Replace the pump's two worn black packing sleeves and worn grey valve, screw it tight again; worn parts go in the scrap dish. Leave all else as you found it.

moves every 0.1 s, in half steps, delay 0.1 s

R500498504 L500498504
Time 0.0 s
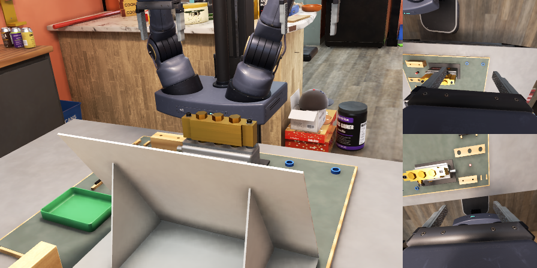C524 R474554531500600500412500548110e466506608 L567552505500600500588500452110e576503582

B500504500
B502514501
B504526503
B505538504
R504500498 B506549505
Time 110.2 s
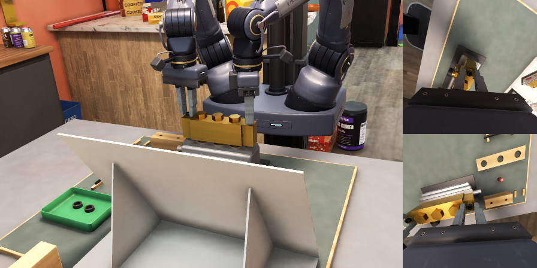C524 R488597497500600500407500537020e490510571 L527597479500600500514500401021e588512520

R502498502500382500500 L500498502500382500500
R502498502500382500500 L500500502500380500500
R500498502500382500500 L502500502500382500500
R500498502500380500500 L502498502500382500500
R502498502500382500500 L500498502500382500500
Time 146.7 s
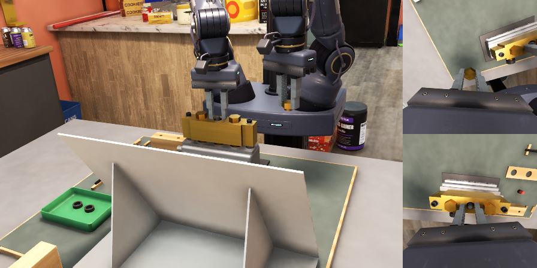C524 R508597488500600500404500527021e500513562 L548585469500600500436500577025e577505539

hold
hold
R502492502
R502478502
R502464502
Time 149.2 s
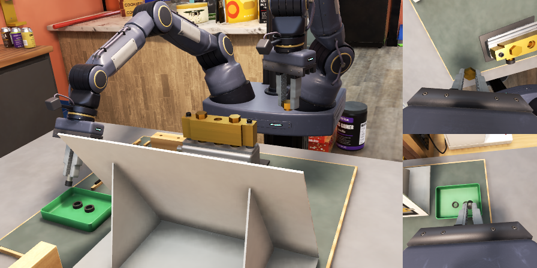C524 R418616455477585453410500543010e467542550 L548585469500600500436500577025e577505539

R495542489498502500500
R499532494
R498524496
R500514498
R502506500
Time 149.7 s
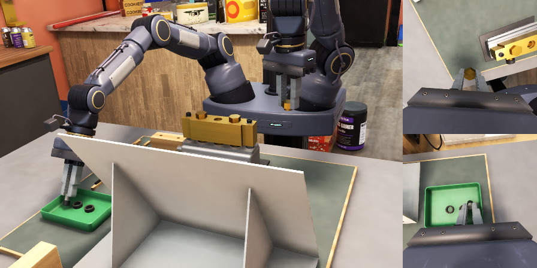C524 R416626452477585453410500544010e465551546 L548585469500600500436500577025e577505539

hold
R502498502
hold
R502498502500500500514
hold
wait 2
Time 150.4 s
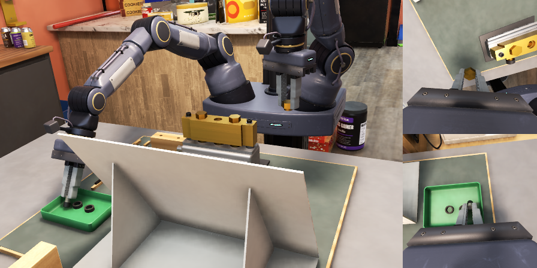C524 R416626452477585453410500544014e465551546 L548585469500600500436500577025e577505539

hold
hold
R502492502
R502482502
R502474502
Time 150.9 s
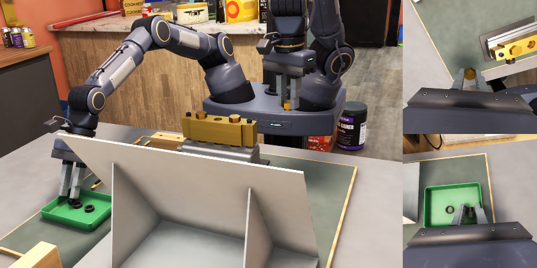C524 R416626452477585453410500544024e465551546 L548585469500600500436500577025e577505539

R500468500
R509456511502498500500
R525444531508496497500
R545450559515494493500
R566474589523492490500
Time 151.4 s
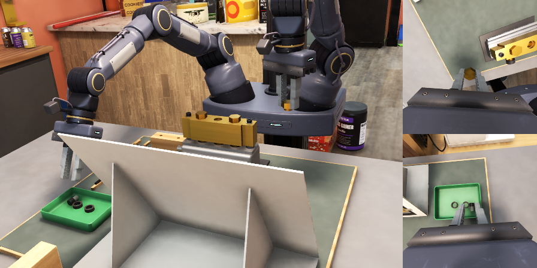C524 R420614456479587455409500542024e466544549 L548585469500600500436500577025e577505539

R578494606529490489500
R584500613531490487500
R582502612531490487500
R580502610531490489500
R573500599529492491500
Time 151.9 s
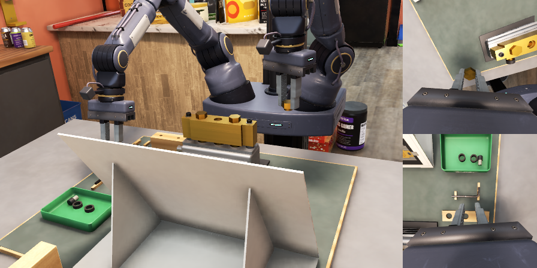C524 R443613487493598481406500533024e473521565 L548585469500600500436500577025e577505539

R566500589525492490500
R555502576523492492500
R544504563519494494500
R532512545513496495500
R518518524508498497500
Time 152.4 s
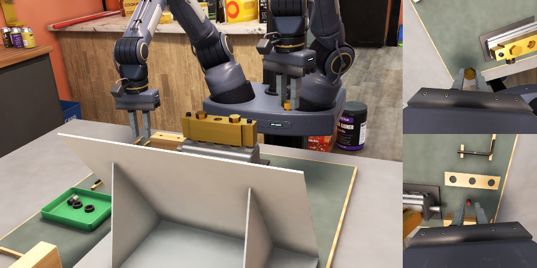C524 R455614505499600497404500528024e476515571 L548585469500600500436500577025e577505539

R509516511
R504508504
hold
hold
hold
R502518502
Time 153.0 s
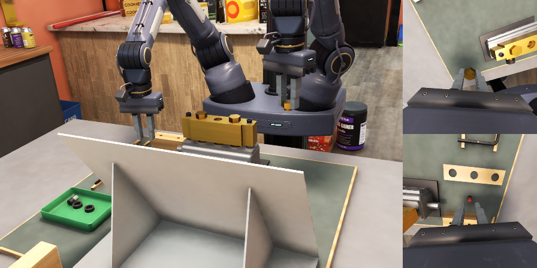C524 R457617507500600500404500527024e476516571 L548585469500600500436500577025e577505539

R504538504
R504544504
R502536502
R500528502
R500518502
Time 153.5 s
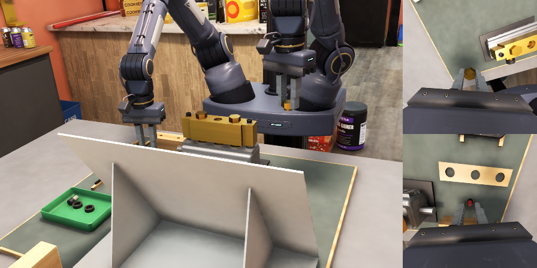C524 R457626507500600500404500527024e475519566 L548585469500600500436500577025e577505539

R502508502
hold
hold
R502498500500500500476
hold
hold
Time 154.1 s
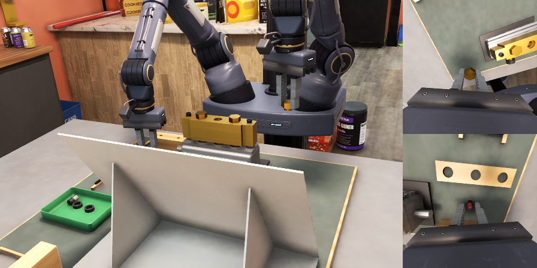C524 R457628508500600500404500527024e475520566 L548585469500600500436500577025e577505539

hold
hold
hold
R500496502
R500484502
R500466502
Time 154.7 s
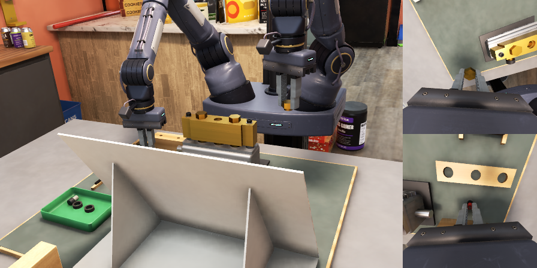C524 R457627507500600500404500527010e475519566 L548585469500600500436500577025e577505539

R502440502
R502414500
R502394500
R502382500
R510382499
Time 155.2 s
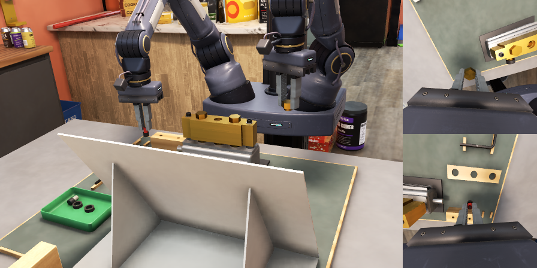C524 R457606507500600500404500527010e477513574 L548585469500600500436500577025e577505539

R523392494
R556426479
R592462467
R608486460
R610496458
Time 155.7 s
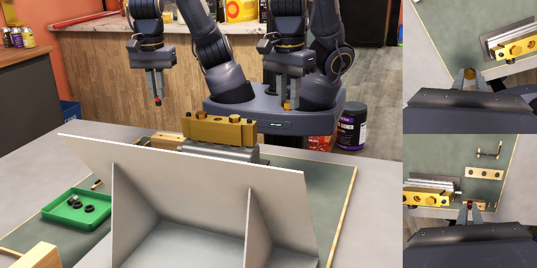C524 R472585502500600500404500527010e483509578 L548585469500600500436500577025e577505539

R608498462
R600500465
R587500468
R577502473
R560506480
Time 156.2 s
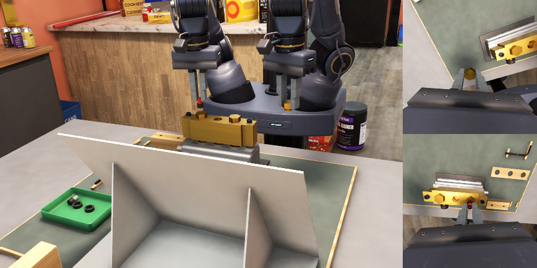C524 R499585491500600501404500527010e493510569 L548585469500600500436500577025e577505539

R546512484
R527518491
R510520497
R502512502
hold
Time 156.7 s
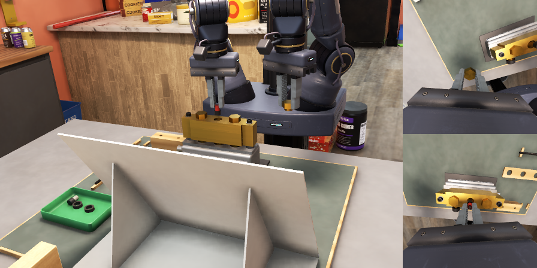C524 R508590488500600500404500527010e498513564 L548585469500600500436500577025e577505539

R500498502
hold
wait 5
R500508504
R499518506
R500522504
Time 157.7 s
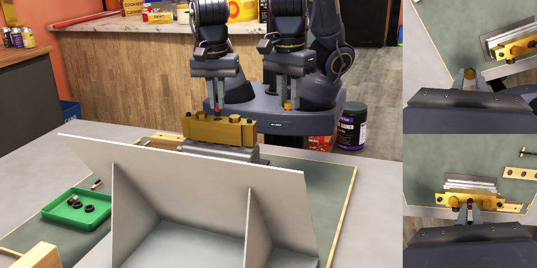C524 R508591488500600500404500527010e498513563 L548585469500600500436500577025e577505539

R500518502
R500514502
R500510502
hold
hold
